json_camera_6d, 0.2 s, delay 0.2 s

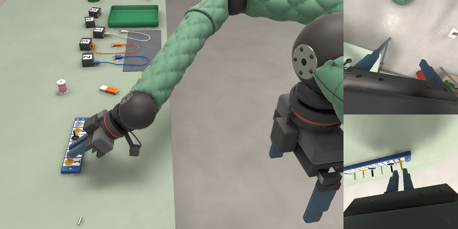R -246 90 891, -81 47 36, 3 63 -77, 13. L 178 95 517, 0 77 64, 17 63 -76, 110. Camera 686, 0 -77 -64
{"right": {"position": [-0.246, 0.090, 0.891], "rotation": [0.592, 0.612, 0.525, 0.032, 0.633, -0.774], "gripper": 0.013}, "left": {"position": [0.178, 0.095, 0.517], "rotation": [0.985, -0.111, 0.132, 0.173, 0.626, -0.761], "gripper": 0.110}}

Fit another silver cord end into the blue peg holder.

{"right": {"position": [-0.194, 0.033, 0.909], "rotation": [0.591, 0.612, 0.526, 0.032, 0.634, -0.773], "gripper": 0.013}, "left": {"position": [0.149, 0.101, 0.535], "rotation": [0.949, -0.238, 0.205, 0.314, 0.682, -0.661], "gripper": 0.070}}
